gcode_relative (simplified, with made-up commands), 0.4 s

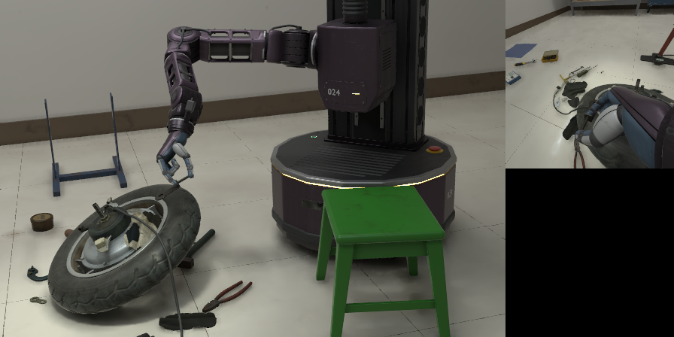R 552 -232 314, 23 62 -75, 71 -63 -31, 18, tips 14 17 105, 12 58 106, 6 38 53, -8 36 47, -19 35 43. Camera 1852 735 877, -81 -48 -32, -50 87 -4

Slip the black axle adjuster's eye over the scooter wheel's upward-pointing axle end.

G91 G1 X-5.6 Y-95.3 Z1.5 A0.7 B0.4 C2.5 S3.8
M100 (thumb) -0.9 -8.6 2.1
M100 (index) -1.1 8.0 2.3
M100 (middle) 0.0 -1.1 1.0
